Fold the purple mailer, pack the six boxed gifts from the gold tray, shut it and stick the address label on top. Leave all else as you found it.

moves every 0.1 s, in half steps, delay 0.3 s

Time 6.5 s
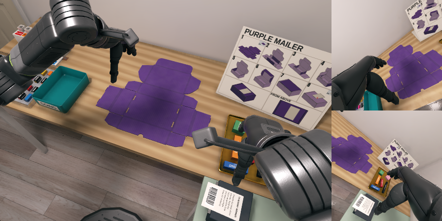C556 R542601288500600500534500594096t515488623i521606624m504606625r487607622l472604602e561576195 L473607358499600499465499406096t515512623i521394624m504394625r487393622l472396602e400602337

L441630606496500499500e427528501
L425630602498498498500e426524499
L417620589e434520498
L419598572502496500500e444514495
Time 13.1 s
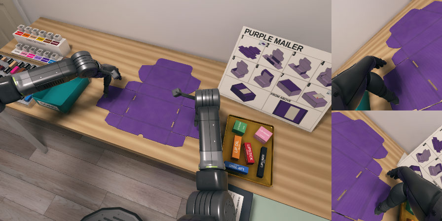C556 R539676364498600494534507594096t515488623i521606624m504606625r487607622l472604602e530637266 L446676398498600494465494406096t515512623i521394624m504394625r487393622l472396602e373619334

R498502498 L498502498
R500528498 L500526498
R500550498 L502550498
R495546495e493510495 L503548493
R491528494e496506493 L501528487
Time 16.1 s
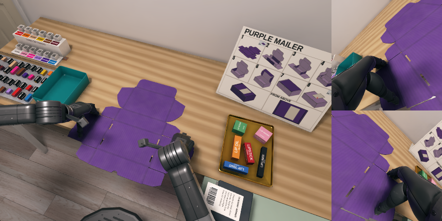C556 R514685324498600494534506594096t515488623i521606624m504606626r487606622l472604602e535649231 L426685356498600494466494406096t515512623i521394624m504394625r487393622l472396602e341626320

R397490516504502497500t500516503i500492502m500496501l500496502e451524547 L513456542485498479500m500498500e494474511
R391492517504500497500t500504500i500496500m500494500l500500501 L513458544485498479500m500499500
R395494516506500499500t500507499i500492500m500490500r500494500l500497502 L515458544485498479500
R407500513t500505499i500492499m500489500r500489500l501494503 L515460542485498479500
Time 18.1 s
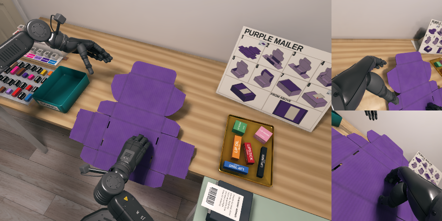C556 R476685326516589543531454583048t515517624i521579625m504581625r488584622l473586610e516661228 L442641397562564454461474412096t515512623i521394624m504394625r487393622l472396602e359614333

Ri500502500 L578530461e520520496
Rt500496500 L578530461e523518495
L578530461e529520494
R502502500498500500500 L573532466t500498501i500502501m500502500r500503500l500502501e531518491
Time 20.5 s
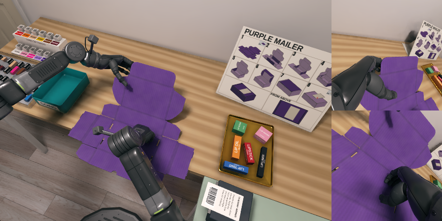C556 R478685332496600491534510594034t515521624i520570624m504570625r488573622l473576609e513657250 L469653391569556454457480412078t515498625i520405626m504405625r488408622l473409609e375623332

R502520500t501516495i500493500m500496501r500496500l500495500 L486466462511510494500t499510499i501501499m500506500r500506500l499503500
R501518496i500494500m500497501r500496500l500494500 L497486484
Rt500506498i500494500m500498501r500496500l500495500 Li501498498m500503500l500502500
Rt501508497i500494499m500497500r500496500l500495500 L502500500i501499499
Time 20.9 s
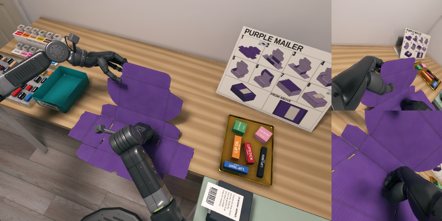C556 R479686335497600494534507594003t517543619i520559622m504563622r488566621l473570609e513657250 L464640379569557455448495414046t516475625i520417627m504411625r488409622l473410609e360624329

Rt501509496i500493499m500497500r500496500l500496500 Li501500499
Rt501510496m500497500l500497500
Ri500493499m500497501r500497500l500497500
Rt502511495i500492498m500497500r500497500l500497500 Li500502500
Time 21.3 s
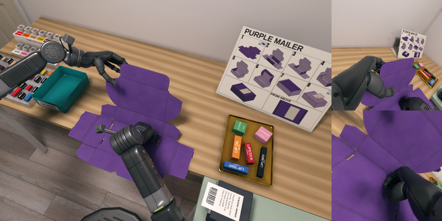C556 R479686336497600494534506594000t516547619i520556622m504559622r488561621l473563609e513657250 L464638377568558455447497415060t515490624i521415625m504416626r488415622l474416611e359624329

Ri500491498 Li500502501
R498520490504500497500t502512495m500498499r500498500l500498500 L495492485504502497500t500498500i500503501m500501500r500505500l499498499
R498520488516500490500i500490497m500498500r500498500e508508470 L483478457507508494500t501493500i500505501m500502500r500506500l499503499
R495522485528500486500l500498500e511512455 L471470430511514492500t501488499i500507500m500503499
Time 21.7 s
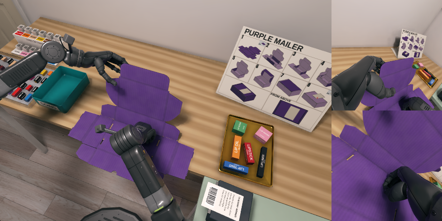C556 R479686336497600494534506594000t516548619i520556623m504556623r488558621l472559609e513657250 L464638377568558455447497415061t515490624i521414624m504416626r488415622l474416611e359624329

R494520483532500485500t503513494m500498500r500498500 L467472421511518492500t501483498i500510499m500505499l499502498
R494520483532500485500t503514494i499490497m500497499l500498500 L467480421509518494500t500494500i500504500m500502500
R495518485532500485500 L467490423507518494500t499508501i500500501r500498500l500497499
R495516485532498487500i499488496r500499500 L467498423507520494500t499511501i500499500r500499500l500498500e451502471
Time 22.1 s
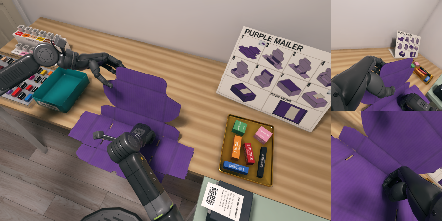C556 R480686336502600507535492593000t515548619i521555623m504554623r488555621l472557609e515658245 L460635369568557454442503418052t516484624i521417625m504417625r488420622l473420610e352625326

R495514487532498487500t502513494i499487495m501497499r500498500l500499500 L469506423507522496500m500501500r500499500e458500474
R495512487534500487500i499486495l500499500 L470514425508526498500t500502500i500502500
R498512488536500486500 L470520427511528502500i500502500l500501500
R498510490528500488500m500496499 L473526432511530506500
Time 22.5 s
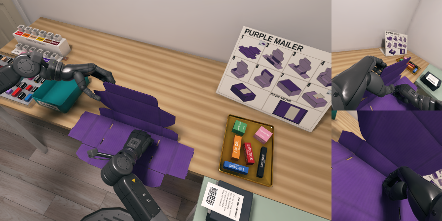C556 R479687334511594533533466588000t516550619i522557625m504554623r488554621l472555609e515661235 L453633352564558449432511427050t515484624i521419626m504419625r488420622l473418609e341626319

R498508492513498493500t502510495i498488495l500499500 L478530443512528508500i500502500
R499506496t501504498i498491497m500498500 L481534451513528512500r500501500
Rt501499501i498494498m500499500 L482538455515528513500
Rt500494503i499497499m500501501 L486530462512522510500
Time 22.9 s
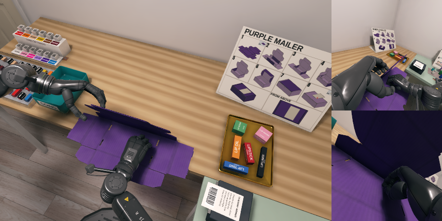C556 R479687333520582554528443577000t516551619i523556625m505554623r488552621l472554609e513662227 L446637336553563443420515443051t515486624i521420625m504420625r488420622l473418609e334627314

Rt500493503 L494516481505512505500m500501500
Rt500494502i499495498m500500501r500499500 L496496509498498500500
R500506498500500500500t500495502i499494498m500499500 L487474544491482494500
Rt500497501i499493498 L475462567485474489500i500499500r500499500
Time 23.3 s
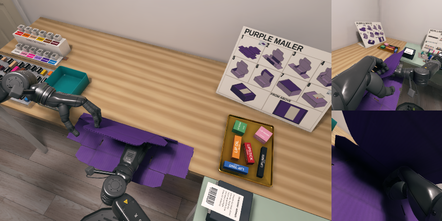C556 R478687333520581555527441576000t516550620i521557625m504555624r488552621l472554609e514662226 L442644326536572441409513460050t515486624i521421625m504420625r488421622l473418609e333627313

Rt500496502i500494498 L466462571485472489500
Rt500494503i500495499 L453470569486476491500
L436478565491484494500m500499500
Rt500495502 L423484561495488497500l500499500e466472483
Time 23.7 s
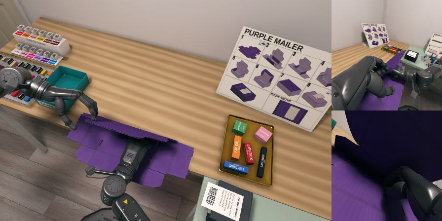C556 R478687333520581555528441576000t516550620i521558625m504555625r488551621l472554609e513662226 L439641331542569441413514454050t515486624i521421626m504421625r488421622l473418609e330625312

Rt500496502i499493498l500499500 L417486562496490499500e466470485
R502488498t500498501m500498499 L434498545500490502500i500501500m500501500r500501500l500501500
R502452498t500499501i499492497e512494508 L471520508512488508500l500501500
R504434499498494500500t501500501i500494498e525486513 L500536480521486512500t500498500m500501500r500502500l500502500
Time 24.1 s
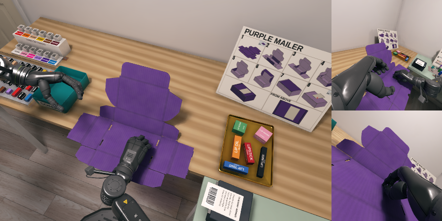C556 R478687333520581555528441576000t516550620i521558626m504555625r488551621l472554609e513662226 L425635348556560443422515439051t515486624i521420626m504421625r488420622l473418609e324621308

R506458499490480500500t500497501i500497499m500501500r500502500l500503500e543480511 L510542469524486515500t500493500i500503500m500501500
R508484498484470499500t500492502i500501500m500503501r500506500l500506500e559472508 L509542467524486515500t500499500i500501500r500502500l500502500
R506494501484466501500t500490502i500502500m500504501r500507500e564464511 L510540469525486513500t500494500i500504500m500502500
R504494501484466501500t500491502i500503500m500504501r500506500l500506500 L508542470525486513500t500501500i500502500r500502500l500502500
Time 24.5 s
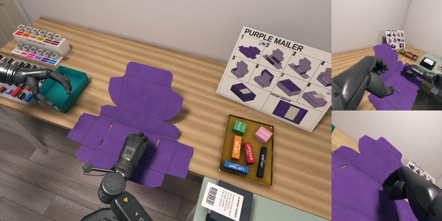C556 R478679333519581555526442577000t515546622i521555625m504554624r488551621l472553609e516661228 L417639352558567453428516433050t515486624i521421626m504421625r488421622l472419609e317616303

R504496501482466500500t500495501 L508542470523486513500t500497500m500501500
R506496501482466500500t500497500i500503500m500502500r500503500l501503500 L508540470523488512500t500493499i500504500m500502500r500502500l500502500
R506496501484466501500t500498500 L510542469523488512500t500499500i500501500m499500500e496520480
R504496501484466501500t500498500i500502500m500502500r500502500l500502500 L510540469523488513500t500496500i500504500m500502500r500502500l500502500e502548471
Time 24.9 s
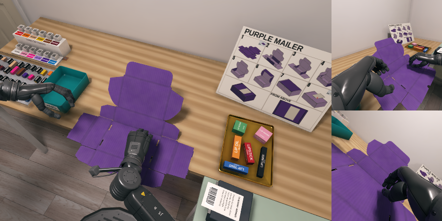C556 R479677332508587548507452587005t515537624i521557625m504557625r488558621l472559609e529654230 L418649346554580473433521429042t515481625i521424626m504423625r488423622l472421609e312610299

R504496501482466502500 L510540469523488513500t500503500i500500499m500502500
R506496501482466500500t500498500i500502500m500502500r500502500l500503500 L510538469525486513500t500501500i500501500m500503500r500502500l500502500
R506496501482466500500t500498500l500502500 L511536467525484513500
R504496501482466502500t500497500i500503500m500502500r500502500l500502500 L513532467523482512500
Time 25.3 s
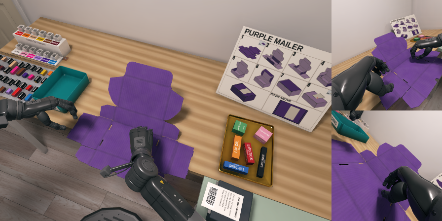C556 R479677332498593537483463591010t515534624i521560625m504559625r488560621l473562609e541644236 L420658340548587491437527427038t515478624i521426626m504424625r488425622l472423609e311613294

R505496503482466502500i500502500m500502500 L513528467520480508500m500501500
R505496503482466500500t500498500i500502500m500503500r500502500l500502500 L513526465519476504500
R505496503482466500500m500502500 L515522462517474503500
R504496501482466502500t500498500i500502500m500502500r500502500l500502500 L516520460517474503500
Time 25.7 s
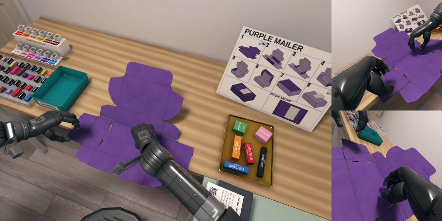C556 R480676332490597523460475588015t515532624i521562625m504561625r488562621l472565609e549631243 L422666333540591511443534425037t515479624i521427626m504427625r488426622l472425609e315631283

R502496502482466502500 L516518460517474505500
R502498502482466500500t500497500i500502500m500502500r500502500l500502500 L518518457517474505500e569546383
R502498502482466500500 L518518459515474505500e571530383
R500496502484470501500 L515516466513478503500e560516408
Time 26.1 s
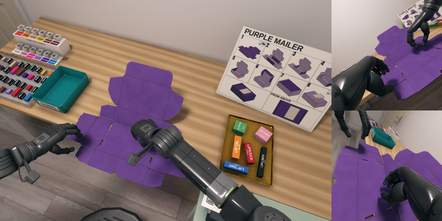C556 R481676332487599507439486578019t515530624i521564625m504564625r488564621l472566609e553619252 L425671326534589529457543421036t515479624i521427626m504427625r488427622l472425609e326648261

L508508482509488502500e517504476
R498500500498496500500 Le482500539
R498500502 Le468496564
R498500502498496498500t501499500i500502500m500501500r500502500l500502500 L500502500500498500500e480498551
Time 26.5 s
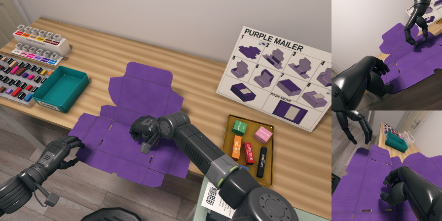C556 R481675332487599491422495562024t514527624i521566625m504566625r488566621l472568609e550615260 L428675318524586545471550419036t515479624i521427626m504428625r488427622l472425609e340655238

R500498502492484500500 L506508482506488501500e513506493
R500498502488476501500i500501500l500501500 L514514468511482502500
R502496502490482500500 L511508475509488502500
L505502493
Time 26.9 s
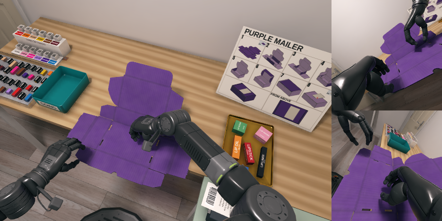C556 R481676332488599490420496560024t515527624i521566625m504566625r488567621l472569609e550615261 L428675317523585547472552419036t515479624i521427626m504428625r488427622l472425609e336655247

hold
hold
hold
R500500500
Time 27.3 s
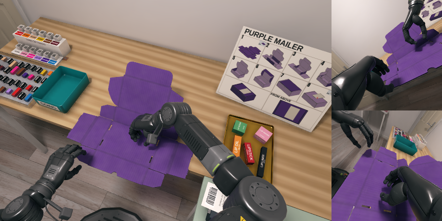C556 R482675331489598482413500550026t515526624i521567625m504567625r488568621l472570609e547615265 L430677313518583553478556420036t515479624i521427626m504428625r488427622l472425609e342656240

R500502502
hold
L498500502
hold
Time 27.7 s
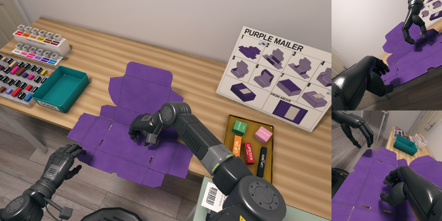C556 R481675332490598482413500550026t515526624i521567625m504567625r488568621l472570609e547615265 L430677313518583553478556420036t515479624i521427626m504428625r488427622l472425609e342656240

L500498502
hold
Le494502520
Le484502550
Le480502572
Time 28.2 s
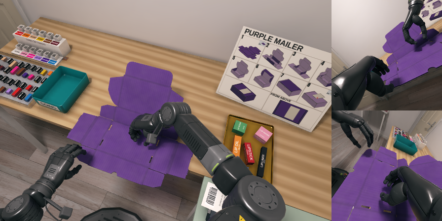C556 R481676332490598482413500550026t515526624i521567625m504567625r488568621l472570609e547615265 L430677314518583553478556420036t515479624i521427626m504428625r488427622l472425609e342656240

Le482500579
Le486496581
Le492494577
Le495492575
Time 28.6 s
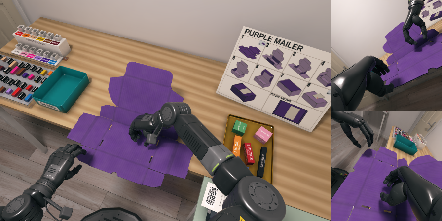C556 R481676332490598482413500550026t515526624i521567625m504567625r488568621l472570609e547615265 L430677314518583553478556420036t515479624i521427626m504428625r488427622l472425609e339656249

R500508500 L509512496504498499500e509500553
R500524498 L530534486516496497500e533518509
R499536496500498500500 L546550476524496497500e552530487
R499538496 L552550473528498496500e557532482
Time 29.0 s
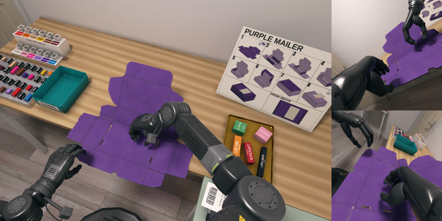C556 R481676332490598482413500550026t515526624i521567625m504567625r488568621l472570609e547615265 L430677314518583553478556420036t515479624i521427626m504428625r488427622l472425609e336655265

R500532500 L546540484523498495500e553526479
R498528500 L539528500514498497500
R498522502 L535514519
R500524500 L536504535
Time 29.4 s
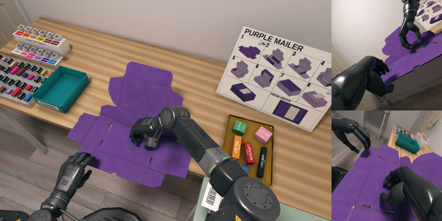C556 R481682331490598482413500549026t515526624i521567625m504567625r488568621l472570609e545618265 L438685310518573566482569430036t515479624i521427626m504428625r488427622l472425609e346660266

R504526497m499503502 L532488536496500501500
R504526497m499504502r499503502 L517462523487500505500
Rm499505503 L505446515477502507500
Rm499506503r499504503 L504444520471508506500
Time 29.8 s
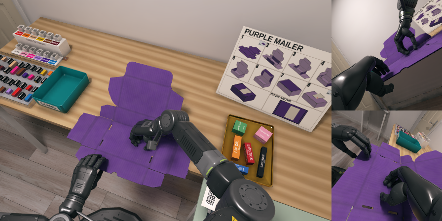C556 R481685332489598483413499549025t515526624i521567625m505564623r488566620l472570609e544620265 L446689313518568571483573434036t515479624i521427626m504428625r488427622l472425609e355664265

Rt500502500i500499500m500504502r499503502 L508450529468514505500e498494537
Rt500507499i500497499m500502501 L514456536468520505500t500496500
L517464543468524505500t500494499
Rm500501501 L520472549468524505500t501492499
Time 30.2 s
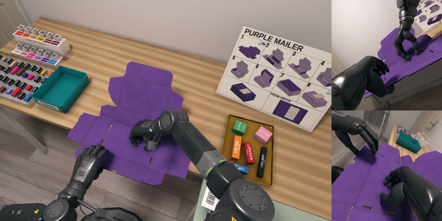C556 R481685332489598484413499549025t516526624i521567625m504564623r488565620l472570609e544620265 L449681317517578560479562424040t515482625i521427626m504428625r488427622l472425609e356664267

L521482551470524504500t502490499
Rt499502500m500502502 L524492554470524504500t503488499
Rt499500500i500501501 L525506558469522507500t503486499
Rt499499500 L525522562471520508500t503486498e514470577
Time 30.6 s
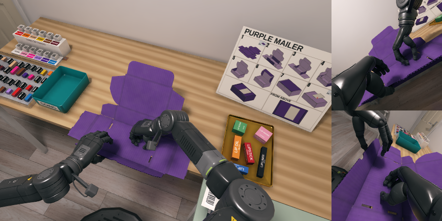C556 R480685332489598484413498549020t516530624i521564624m504564623r488565620l472570609e544620265 L452674324522590537464542417044t513486625i521427626m504428625r488427622l472425609e356662280

Ri500501501 L521526551477514507500t503486498e512474557
Rt499498501i500501500m500503502 L511516530488506502500
L493500504502498500500t503489498
L463488481516488497500
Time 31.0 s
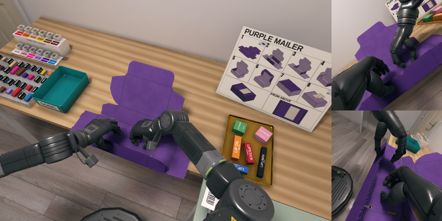C556 R480685332489598485413498549019t516530623i521565625m504564623r488565620l472570609e544621265 L456675334522597513448522417039t514482625i521427626m504428625r488427622l472425609e358656296

R504526491495500497500t499497501 L444484467525480493500t500493499
R504526491499500496500 L437490464529476492500t498497500
R504526491503500493500r500503501 L441498472523484493500t497500500
R504526491505500493500 L447506482511498494500t497502501
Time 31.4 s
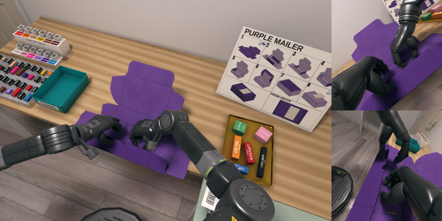C556 R481685332489598484413498549020t516531624i521566625m504564623r488565620l472570609e544620265 L455675335522597512448522417031t518473623i521427626m504428625r488427622l472425609e356655296

R504526491505500493500 L454510493499514494500t498503501i500501500r500501500l500501500
R502528491505500493500e505500493 L457510501491524494500t498503501e413436524
R502528491505500495500i500501500e505500493 L460508502487530495500t499503500m500501500
R504528491507498494500 L462508504484532493500t500504500
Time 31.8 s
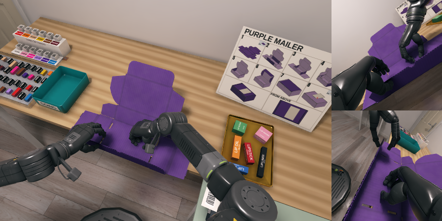C556 R481686332492599489413499550019t516531624i521566625m504565624r488567621l472570609e545620264 L443673329526592530458538418029t516472623i521427626m504428625r488427622l472425609e343655284

R504528491507498494500 L462508504484532493500r500501500
R504528491507500494500 L462510504484532493500
R505528493505500495500 L471506506489526494500
R505530493 L485502505493512497500
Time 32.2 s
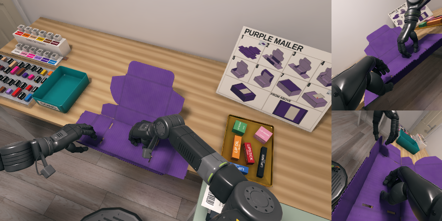C556 R480686332497600496413499549019t516531623i521566625m504565624r488568621l472570609e547618263 L434675328535592516443534425032t515476624i521428626m504428625r488428622l472426609e325640289

L496502503
hold
hold
hold
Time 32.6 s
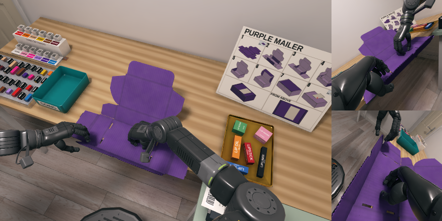C556 R480686332500600501413500549020t516531623i521566625m504566625r488568621l472570609e547618262 L428676328540591502432531433034t515478624i521428626m504428625r488428622l472426609e317625294

hold
L505502503
hold
L505500503
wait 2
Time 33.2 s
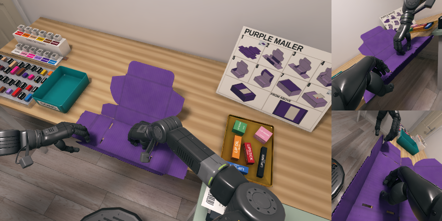C556 R480686332500600500413500549020t516531623i521566625m504566625r488568621l472570609e547618262 L428676328540592501432531433034t515478624i521428626m504428625r488428622l472426609e317625294

L513496532
L525494558
L531492561
L537492547
L547490531503498504500
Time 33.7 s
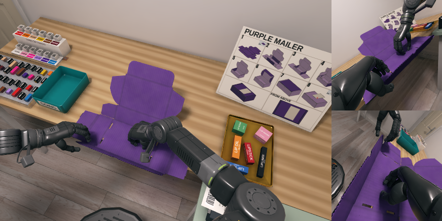C556 R480686332500600501413500549020t516531623i521566625m504566625r488568621l472570609e547618262 L429676330540592501432531433034t515478624i521428626m504429625r488428622l472426609e318626296

L559490518505496505500t500497500
L565494499508490509500
L563500481511480512500
L553504468513476512500t501496500e571576479
